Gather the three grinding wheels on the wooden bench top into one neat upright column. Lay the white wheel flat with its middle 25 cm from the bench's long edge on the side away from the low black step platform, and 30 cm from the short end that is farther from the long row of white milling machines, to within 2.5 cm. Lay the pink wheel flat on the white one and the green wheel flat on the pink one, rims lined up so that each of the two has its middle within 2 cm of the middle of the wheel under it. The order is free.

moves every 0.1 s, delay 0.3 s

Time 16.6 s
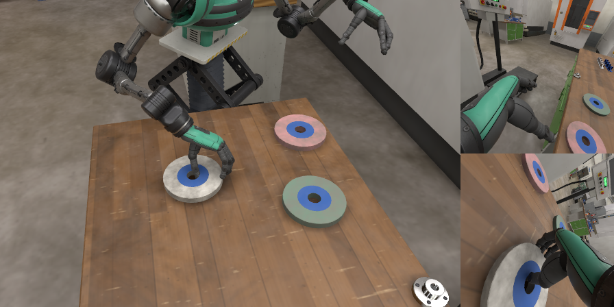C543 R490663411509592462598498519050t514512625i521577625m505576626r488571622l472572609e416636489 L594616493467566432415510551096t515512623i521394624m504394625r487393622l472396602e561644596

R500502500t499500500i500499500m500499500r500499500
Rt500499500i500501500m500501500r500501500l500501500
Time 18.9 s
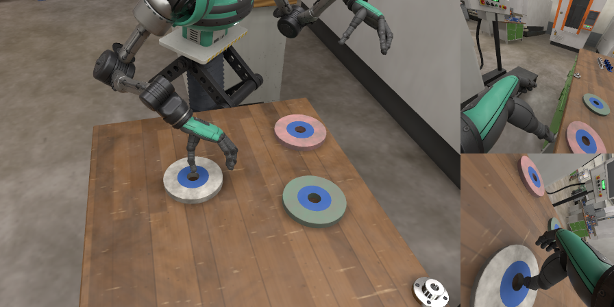C543 R491654412510592462597498523073t515503624i521591626m504591625r488591622l472592608e415634484 L594616493467566432415510551096t515512623i521394624m504394625r487393622l472396602e561644596

R544500537501481499500
R544500537501481500500
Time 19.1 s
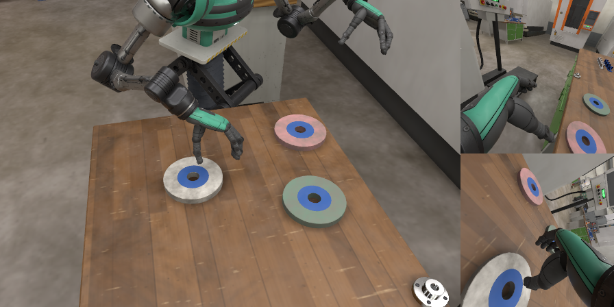C543 R498650417514592463594499533073t515503624i521591626m504591625r488591622l472592608e416634480 L594616493467566432415510551096t515512623i521394624m504394625r487393622l472396602e561644596

R544501537501481499500
R545500537501482499500
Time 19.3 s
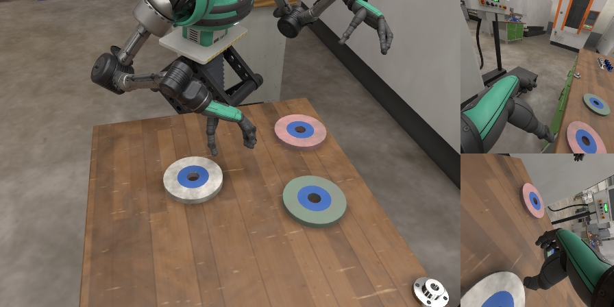C543 R507650425519592466590498545073t515503624i521591626m504591625r488591622l472592608e418634476 L594616493467566432415510551096t515512623i521394624m504394625r487393622l472396602e561644596

R545500537501482499500
R545500537501482499500
